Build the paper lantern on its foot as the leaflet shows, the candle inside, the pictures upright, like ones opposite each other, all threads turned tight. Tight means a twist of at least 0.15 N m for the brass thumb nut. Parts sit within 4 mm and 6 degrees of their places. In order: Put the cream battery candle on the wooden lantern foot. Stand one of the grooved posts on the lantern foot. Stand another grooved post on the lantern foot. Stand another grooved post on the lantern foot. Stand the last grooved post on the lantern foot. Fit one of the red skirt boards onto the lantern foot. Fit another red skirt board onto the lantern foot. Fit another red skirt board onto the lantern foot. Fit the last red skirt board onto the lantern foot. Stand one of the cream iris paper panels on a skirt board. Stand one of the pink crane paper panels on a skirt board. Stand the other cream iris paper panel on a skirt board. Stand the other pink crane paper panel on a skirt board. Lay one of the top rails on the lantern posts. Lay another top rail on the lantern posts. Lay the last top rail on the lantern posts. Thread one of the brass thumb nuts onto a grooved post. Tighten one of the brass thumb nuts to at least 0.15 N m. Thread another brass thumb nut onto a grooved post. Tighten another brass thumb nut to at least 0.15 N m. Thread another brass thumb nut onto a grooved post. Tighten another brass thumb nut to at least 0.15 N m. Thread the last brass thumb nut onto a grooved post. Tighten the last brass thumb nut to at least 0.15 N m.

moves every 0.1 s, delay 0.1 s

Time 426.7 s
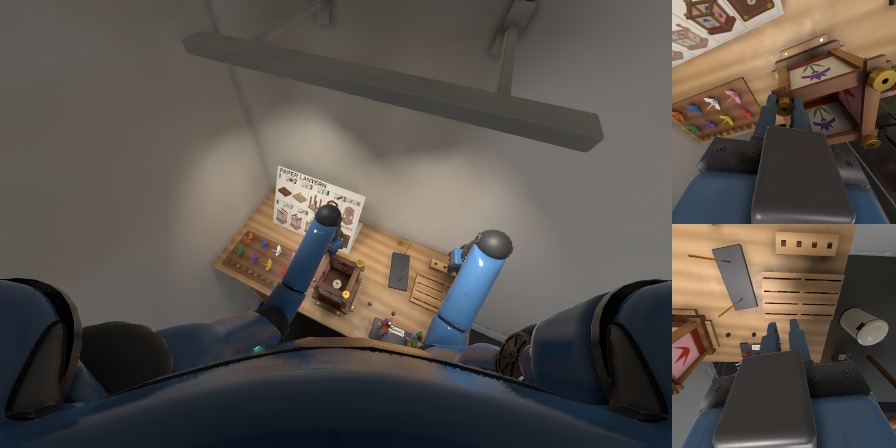C558 R598681318506599509598496478018e556654250 L494693341500600500539500408023e459650271

L500499500500551500500
L501499500500551500500
L501499499500551500500
L500499499500551500500
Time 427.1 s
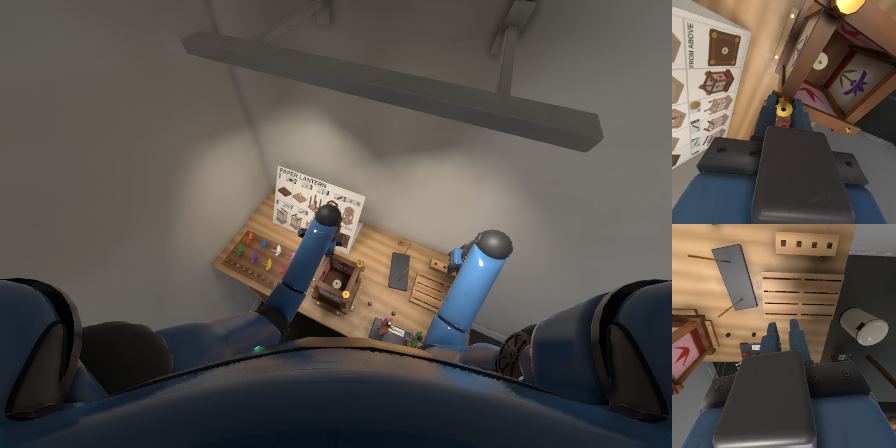C558 R598681318506599509598496478018e556654250 L494693341499600500463500407023e459650271

L500500500500552500500
L500500500500552500500
L500500499500551500500
L500499499500551500500
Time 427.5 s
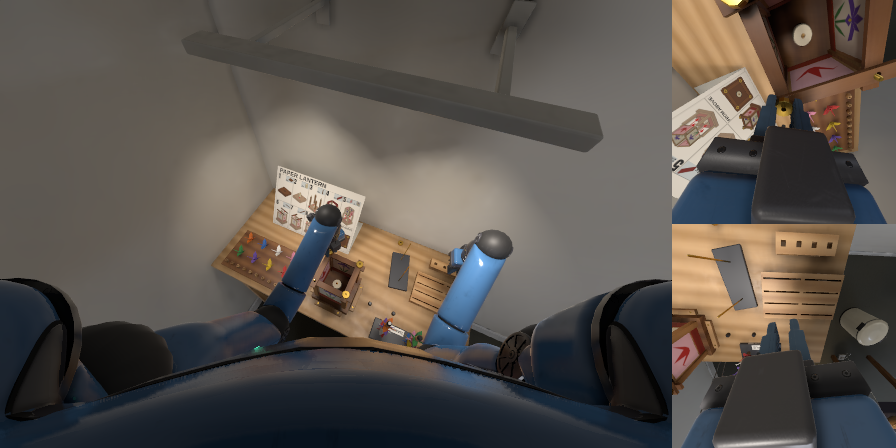C558 R598681318506599509598496478018e556654250 L494693341500600500408500461023e459650271

L500499500500551500500
L500499500500547500510
L500499500500529500500
L500499500500511500500
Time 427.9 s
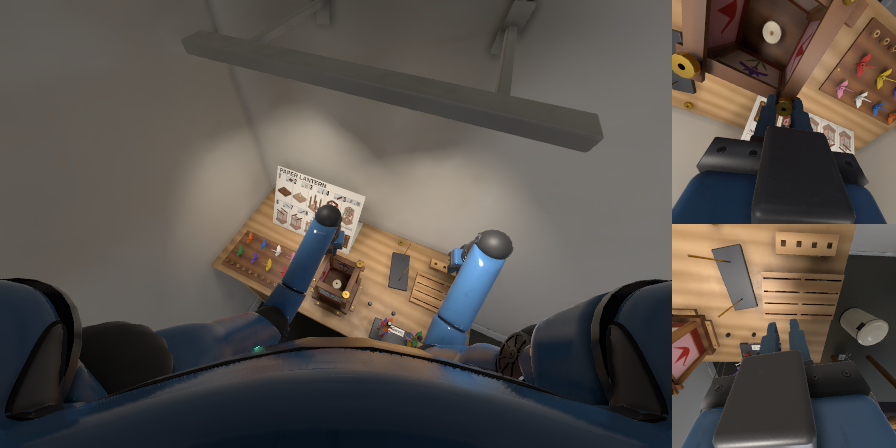C558 R598681318506599509598496478018e556654250 L494693341500600500403499523023e459650271

hold
hold
hold
hold
hold
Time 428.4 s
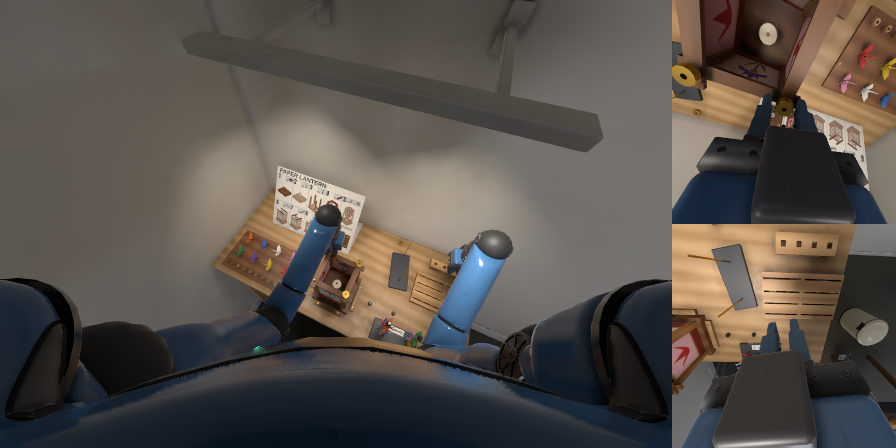C558 R598681318506599509598496478018e556654250 L494692341500600500403500525033e459650271

L500500500500478500500
L500500500500456500500
L500500500500449500500
L500500499500449500500
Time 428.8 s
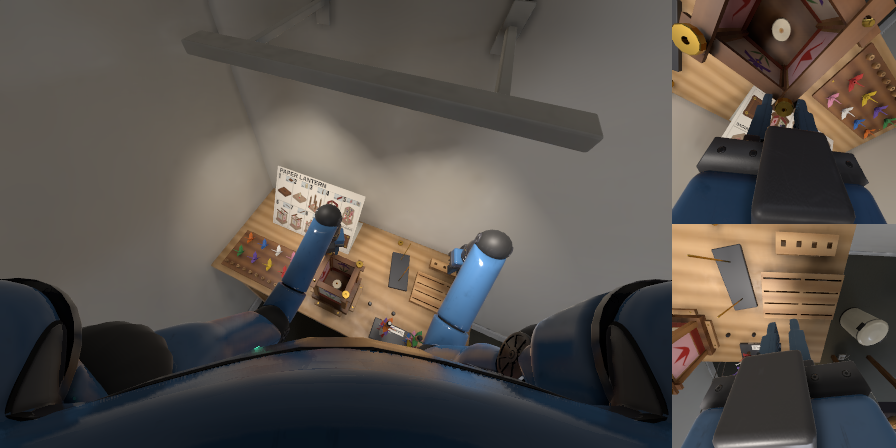C558 R598681318506599509598497478018e556654250 L494693341499600500404500473033e459650271

L500500499500449500500
L500500500500449500500
L500500500500448500500
L500499500501448500500
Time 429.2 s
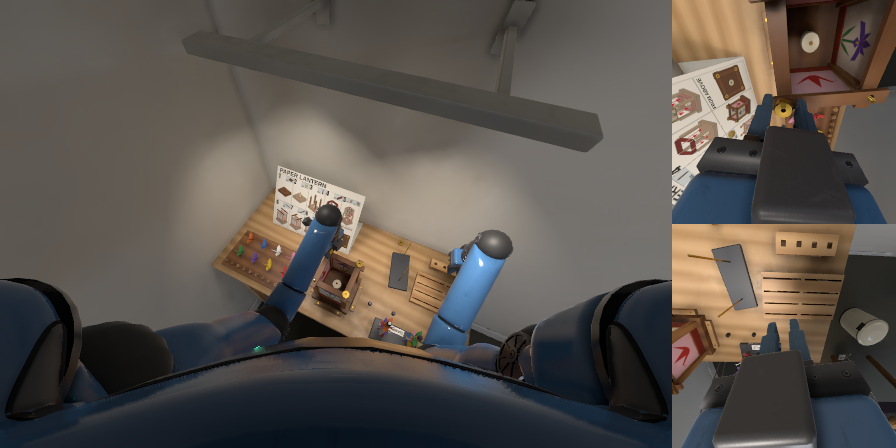C558 R598681318506599509598496478018e556654250 L494693341499600500451500413033e459650271

L500500500501449500500
L500500500500449500500
L500500500500449499500
L500499500500449499500
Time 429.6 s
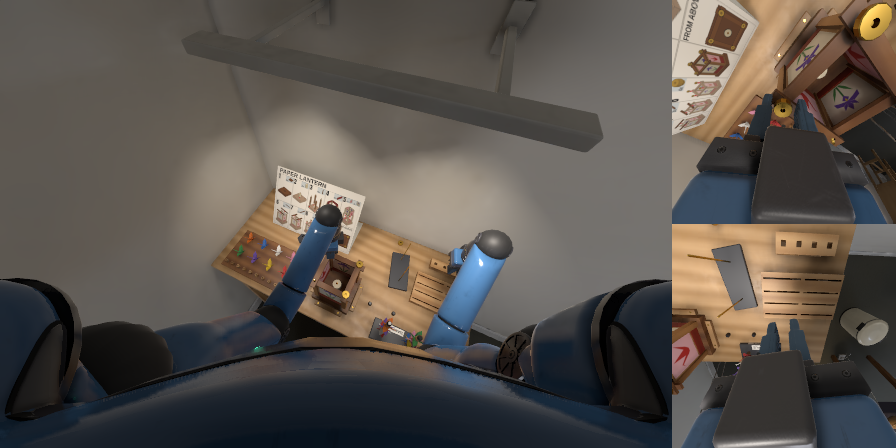C558 R598681318506599509598496478018e556654250 L494693341500600500526500404033e459650271

L500500499500448500500
L500499500500449500500
L500500500500449500500
L500500500500449500500
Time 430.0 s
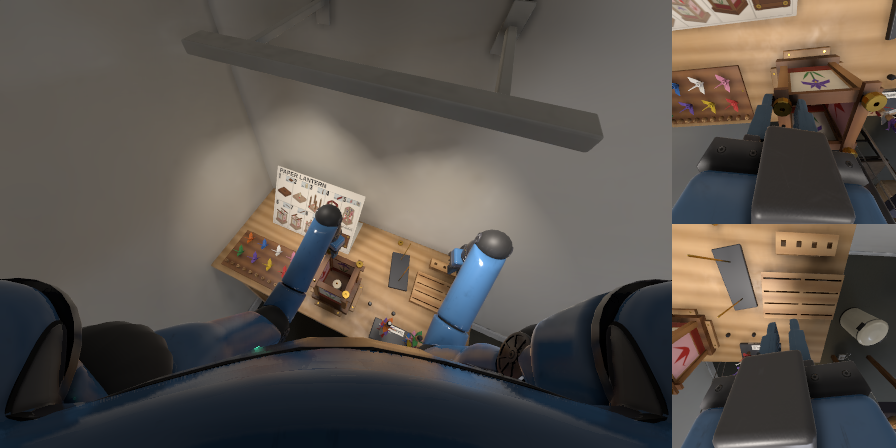C558 R598681318506599509598496478018e556654250 L494693341499600500587501451033e459650271

L500500500500449500500
L500499500501449500500
L499499500501448500500
L500500499500448499500
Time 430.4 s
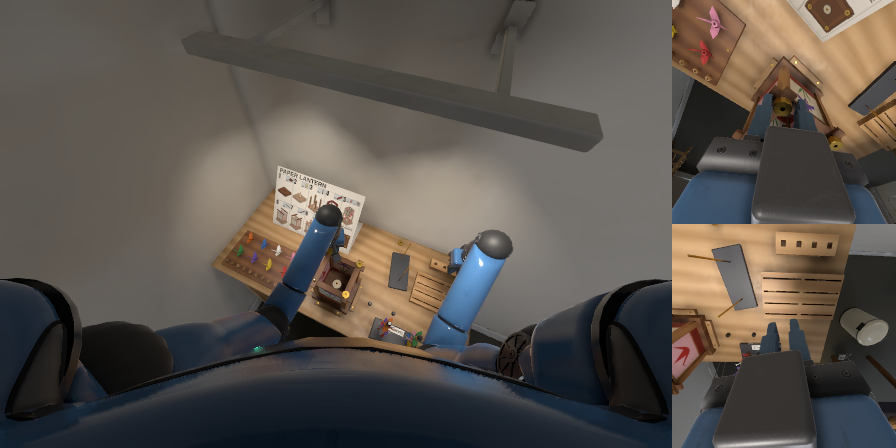C558 R598681318506599509598496478018e556654250 L494693341499600500596501527033e459650271

L500500499500449499500
L500500500500449500500
L500500500500449500500
L500500500501449500500
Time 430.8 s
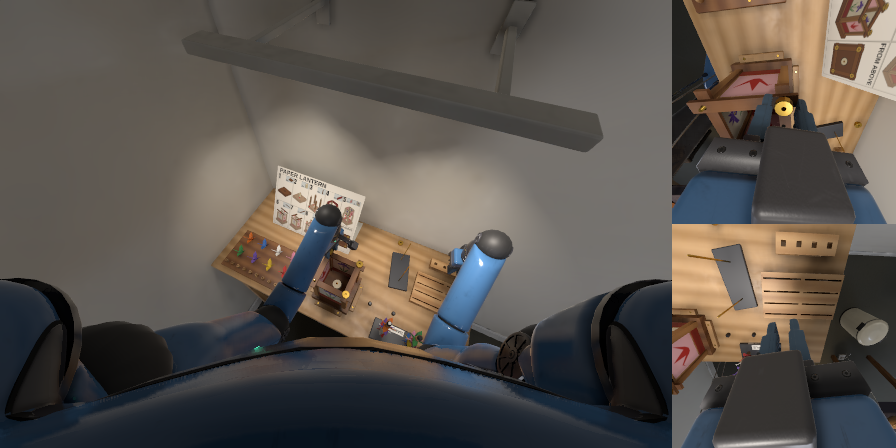C558 R598681318506599509598496478018e556654250 L494693341499600500550500587033e459650271

L500500500501449500500
L500499500500448500500
L500499500500448499500
L500500500501453499500
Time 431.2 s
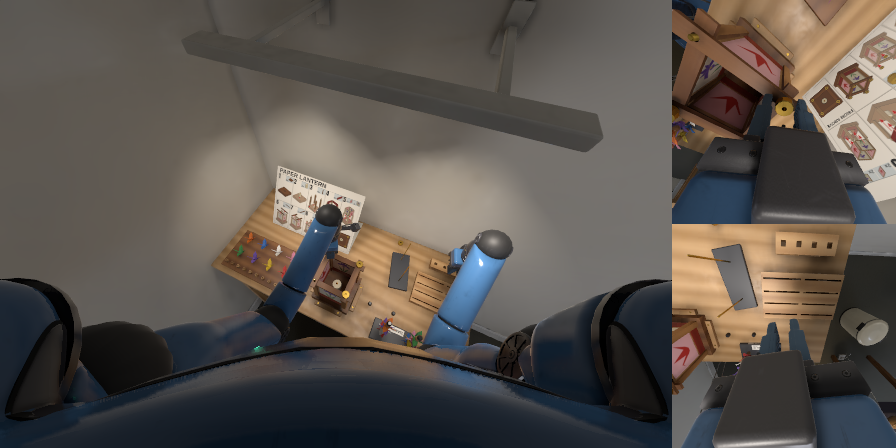C558 R598681318506599509598497478018e556654250 L494693341500600500473500596033e459650271

L500500500500471500500
L500499500500490500500
hold
L500500499500500500467
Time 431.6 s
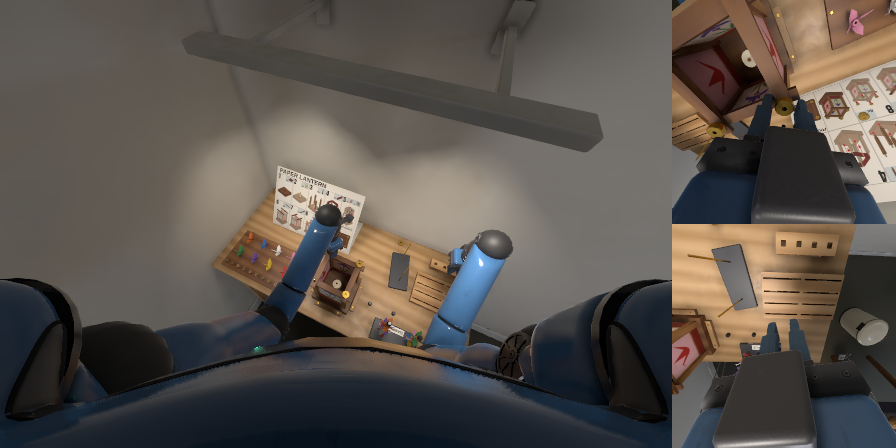C558 R598681318506599509598496478018e556654250 L494693341500600500449500586033e459650271

hold
hold
hold
hold
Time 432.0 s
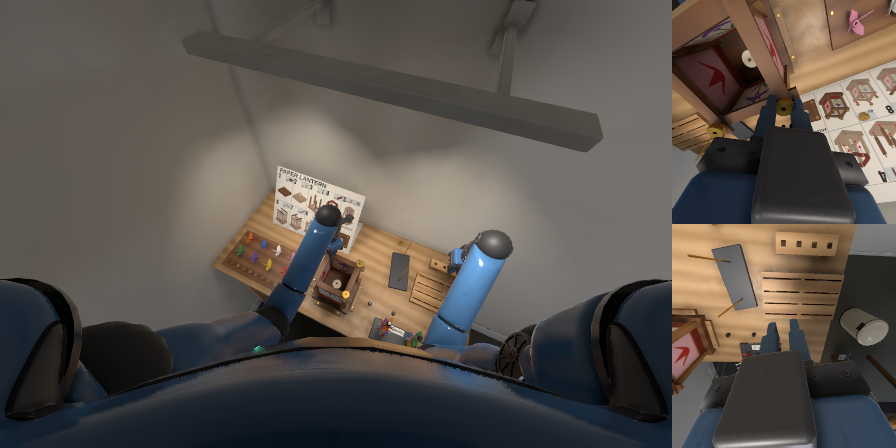C558 R598681318506599509598496478018e556654250 L494693341500600500449500586023e459650271

hold
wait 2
L500500500500523500500
L500500500500545500500
L500500500500552500500
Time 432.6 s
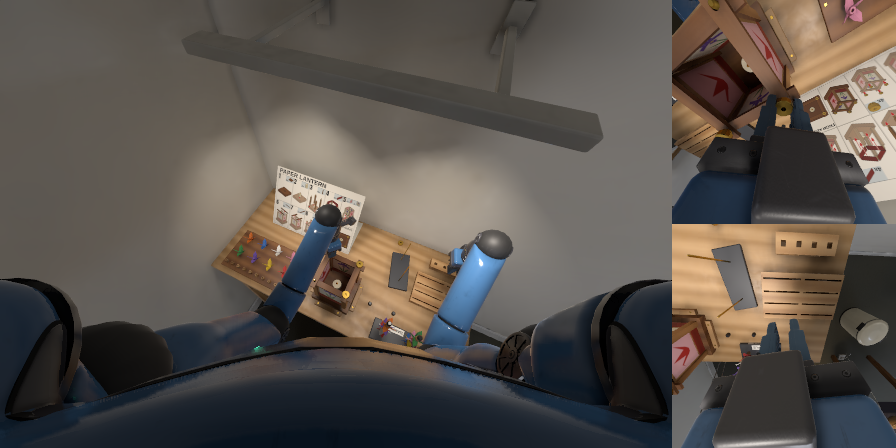C558 R598681318506599509598496478018e556654250 L494693341500600500481500598023e459650271

L500500500500553500500
L500500500500553500500
L500500501500553500500
L500500501500553500500
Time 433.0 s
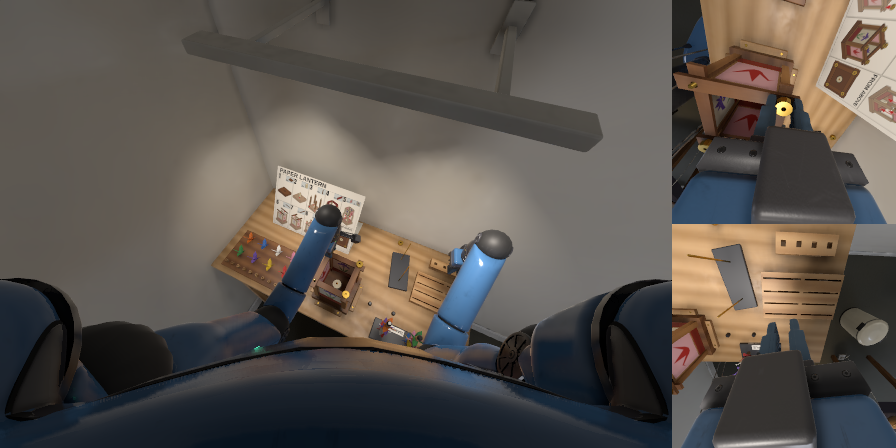C558 R598681318506599509598496478018e556654250 L494693341499600500557500582023e459650271

L500500500500553500500
L500500500500553500500
L500500500500553500500
L500500500500553500500
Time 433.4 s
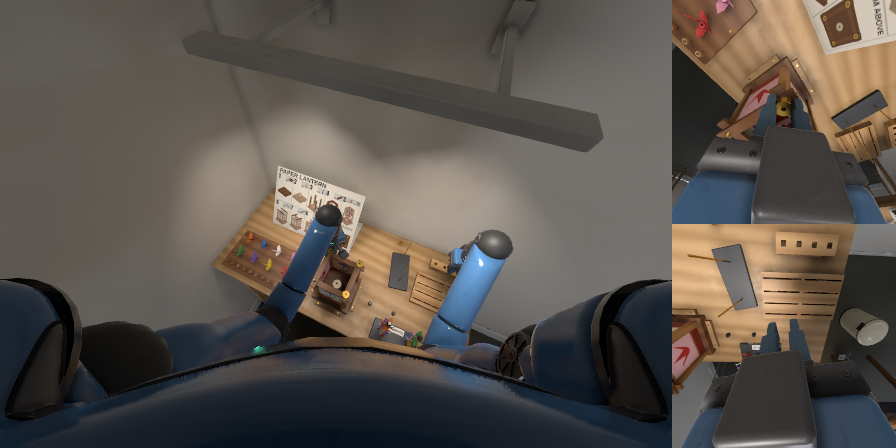C558 R598681318506599509598496478018e556654250 L494693341499600500599501515023e459650271

L500500500500553500500
L500500500500553500500
L501500500500553500500
L501500500500553500500
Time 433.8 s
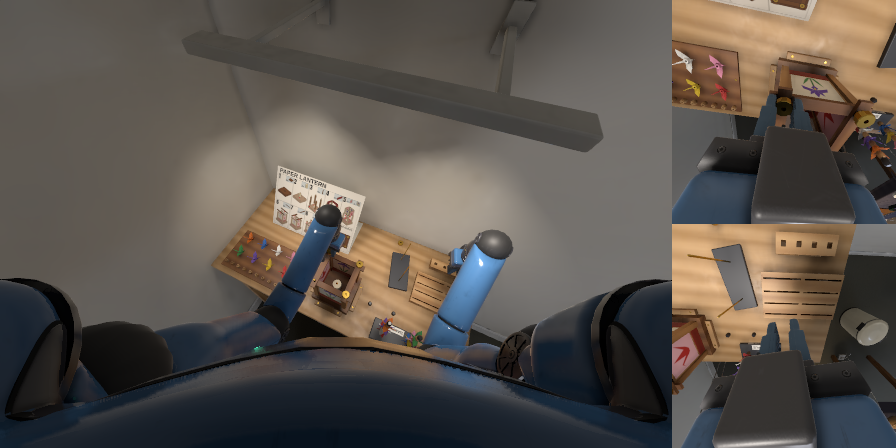C558 R598681318506599509598496478018e556654250 L494693341499600500579501439023e459650271

L500500500500553500500
L500500500499553500500
L501500500499553500500
L501500500500553500500
